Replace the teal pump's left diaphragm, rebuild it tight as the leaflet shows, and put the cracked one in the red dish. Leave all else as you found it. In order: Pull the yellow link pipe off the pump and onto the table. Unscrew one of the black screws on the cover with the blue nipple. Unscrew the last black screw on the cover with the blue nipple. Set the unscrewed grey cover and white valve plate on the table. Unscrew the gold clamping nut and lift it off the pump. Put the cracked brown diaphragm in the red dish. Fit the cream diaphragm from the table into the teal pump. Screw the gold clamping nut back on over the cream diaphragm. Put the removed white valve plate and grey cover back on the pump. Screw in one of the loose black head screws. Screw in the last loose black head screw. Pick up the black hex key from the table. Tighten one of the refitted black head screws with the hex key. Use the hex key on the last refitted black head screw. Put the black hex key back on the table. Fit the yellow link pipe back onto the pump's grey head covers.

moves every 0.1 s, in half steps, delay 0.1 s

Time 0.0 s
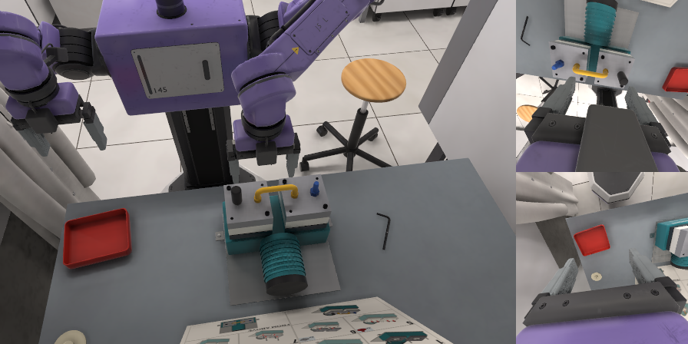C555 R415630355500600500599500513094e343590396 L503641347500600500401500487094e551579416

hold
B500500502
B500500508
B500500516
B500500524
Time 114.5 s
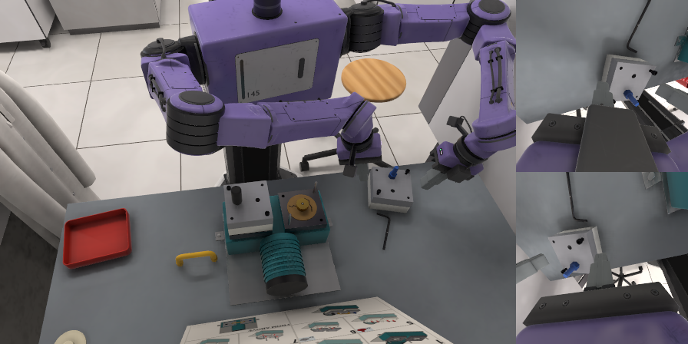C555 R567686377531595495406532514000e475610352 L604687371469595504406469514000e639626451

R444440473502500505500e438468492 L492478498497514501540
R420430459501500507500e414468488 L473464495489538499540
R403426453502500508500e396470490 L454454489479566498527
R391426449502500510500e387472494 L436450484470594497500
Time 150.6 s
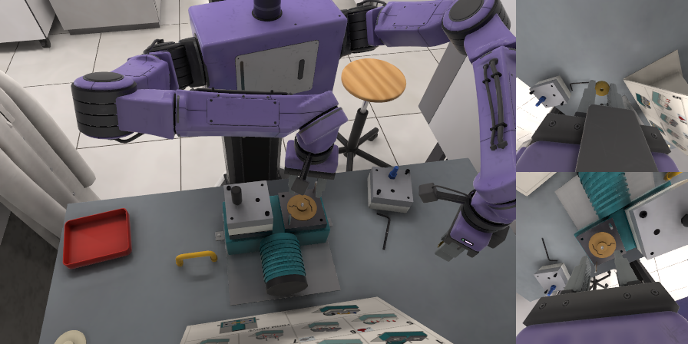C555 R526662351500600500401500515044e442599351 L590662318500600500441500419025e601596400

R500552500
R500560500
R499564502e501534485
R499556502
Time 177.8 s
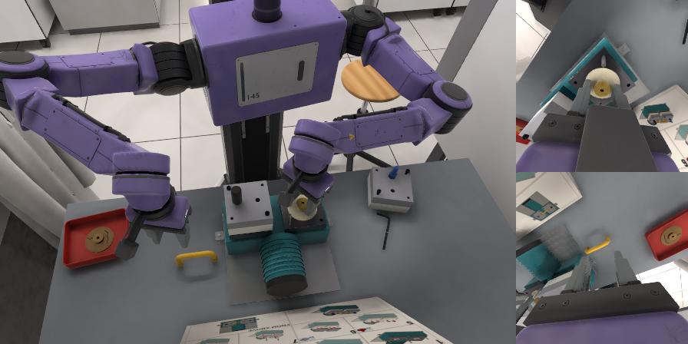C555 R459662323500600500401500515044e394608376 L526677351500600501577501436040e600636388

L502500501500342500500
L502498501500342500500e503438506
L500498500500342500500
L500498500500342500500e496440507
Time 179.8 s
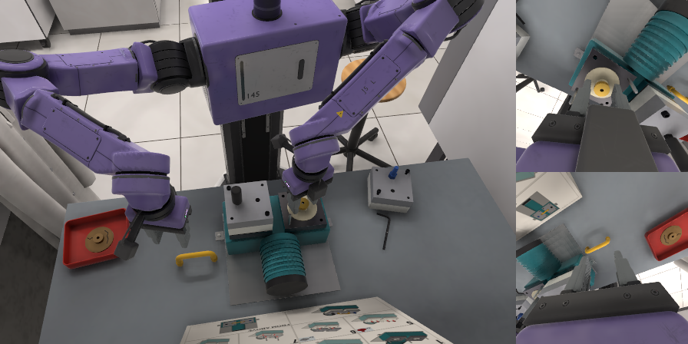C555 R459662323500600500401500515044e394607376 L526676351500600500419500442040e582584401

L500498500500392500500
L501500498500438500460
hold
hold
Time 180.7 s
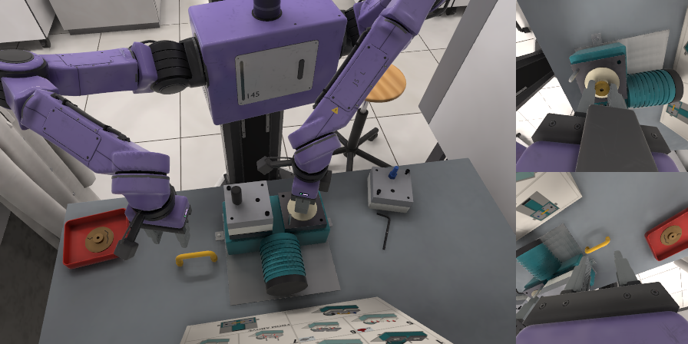C555 R459662323500600500401500515044e393607376 L526676351500600500477500403026e573578405

L502500501500640500500e566544470
L500500500500654500500
L500500500500658500500e565560467
L500500500500658500500
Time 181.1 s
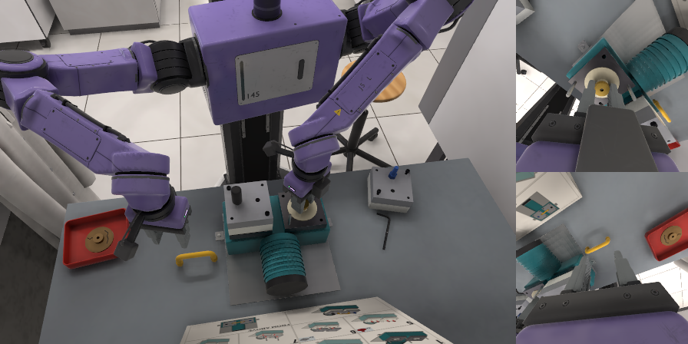C555 R459662323500600500401500515044e393607376 L526676351500600500423500436026e582583401

L500500500502658501500e556566471
L500500500502658501500
L500500500500658500500e545570474
L500500500499660502500
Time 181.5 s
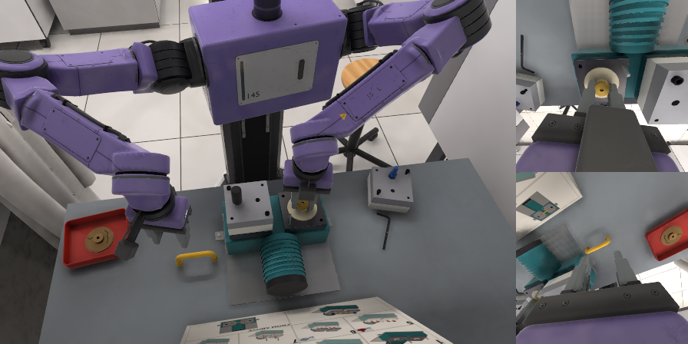C555 R459662323500600500401500515044e393607376 L526676351500600500402500520026e591593396

L500500500499660502500e536570479
L500500500500660500500
L500500500500658500500e526570482
L500500500500658500500
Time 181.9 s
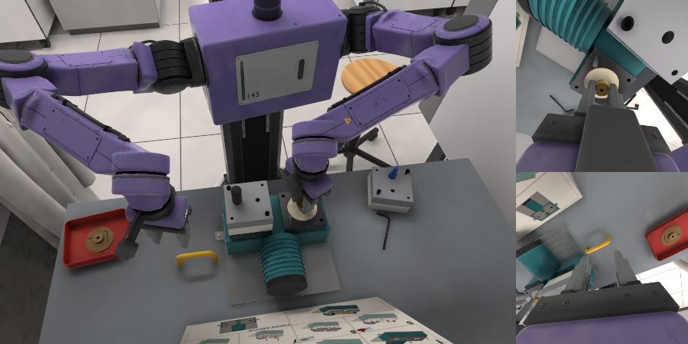C555 R459662323500600500401500515044e393607376 L526676351500600500455500589026e597604393

L500500500502658501500e518568487
L500500500502660501500e514570487
L499500502500660500500
L499500502500660500500e507566490
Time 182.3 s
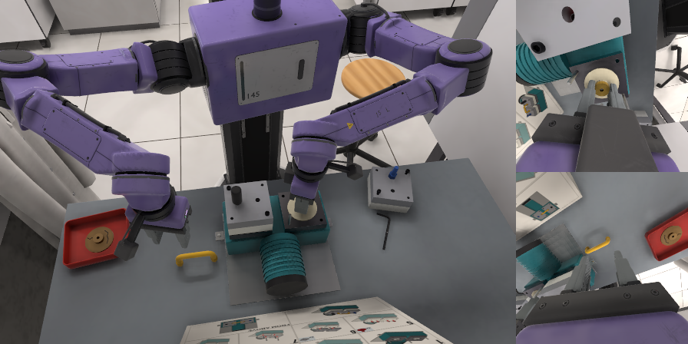C555 R459662323500600500401500515044e393607376 L526676351500600500541500591026e600615391

L499500502500658500500
L499500502500658500500e504570493
Re500500500 L499500502500658500500
L499500502500660500500
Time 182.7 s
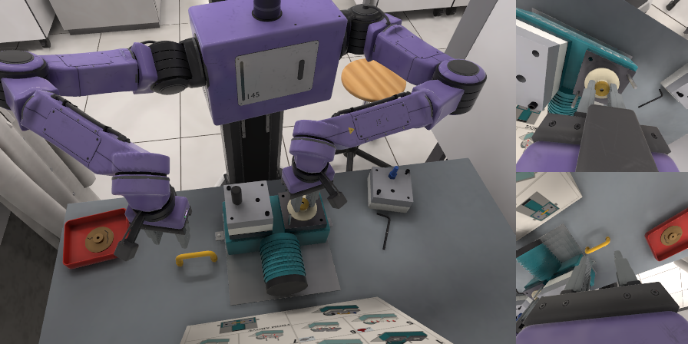C555 R459662323500600500401500515044e393607376 L526676351500600500597500525026e601625389

L499500502502660501500
L500500500502652501500e494558499
L500500500501610503500
L500500500501560503514
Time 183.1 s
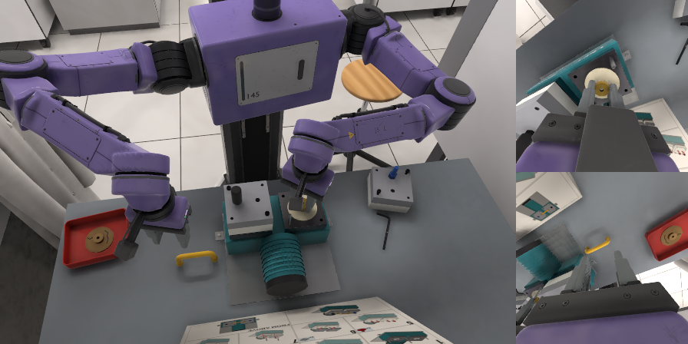C555 R459662323500600500401500515044e393607376 L526676351501600500580499440026e600635388

hold
L499500502500506500500
hold
hold
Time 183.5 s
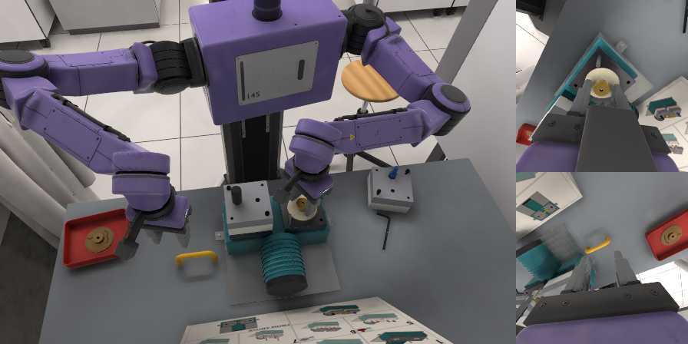C555 R459662323500600500401500515044e394607376 L526676351500600500562500421040e599639388

L502500501
hold
hold
L500500500
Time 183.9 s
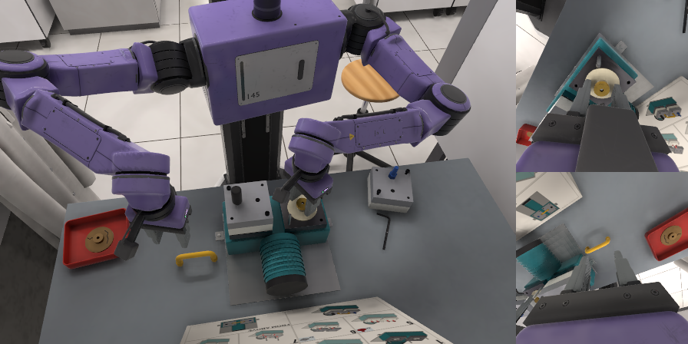C555 R459662323500600500401500515044e394607376 L526676351500600500561500421040e599639388

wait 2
L500500500500450500500e506482501
L500500500500400500500
L500500500500362500500e511448501
L500498500500348500500
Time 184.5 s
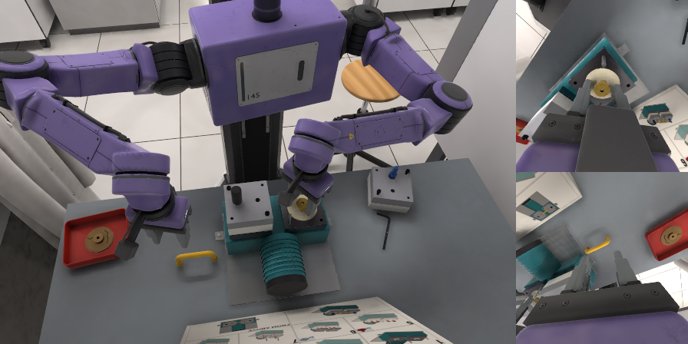C555 R459662323500600500401500515044e394608376 L526677351500600500577500436040e600636388

L500500500500342500500e504438505
L502500501500340500500
L500500500500340500500e501438507
L500498500500342500500
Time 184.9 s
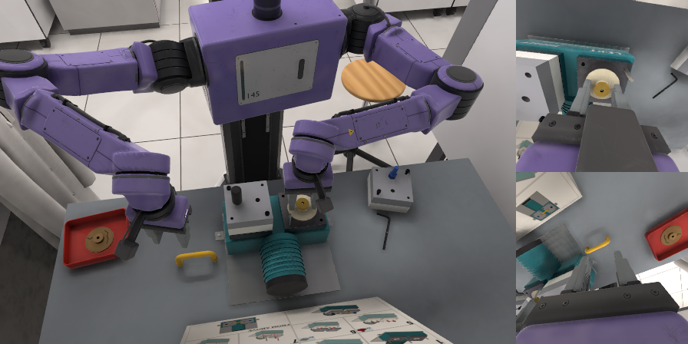C555 R459662323500600500401500515044e394607376 L526677351500600500598500517040e601626389

L500498500500342500500e495442509
L500498500500342500500
L500498500500340500500e489438512
L500500500500340500500
